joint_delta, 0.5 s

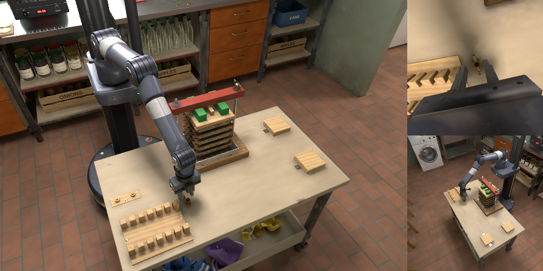R joints -9 86 36 0 58 3, 684 100 44, 0 0 -100, -11 99 0, 39. Torso joints 583. Base. Camera 1335 -140 1055, -64 31 -70, 42 91 1

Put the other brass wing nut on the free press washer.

R496544447499511491500 B500500500
